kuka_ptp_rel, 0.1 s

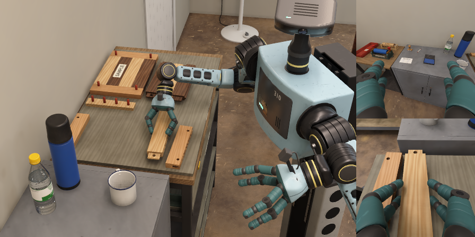R joints -24 33 31 115 84 -87 23, 371 -328 67, 34 63 -69, 88 -47 0, 43, tips 19 -30 131, 19 29 131, -19 33 131, -19 -33 132. L joints -11 49 67 141 -92 84 -87, 386 373 407, 90 -24 -38, -27 -96 -4, 112, tips 19 66 131, 19 -66 131, -19 -66 131, -19 66 131. Torso joints 752. Base. Camera 783 1071 1222, -26 -75 -60, -94 33 -1

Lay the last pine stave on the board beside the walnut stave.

R: PTP_REL {A1 0.35, A2 -0.13, A3 0.71, A4 0.59, A5 -0.83, A6 0.82, A7 2.53}
R: GRIP(43.2)
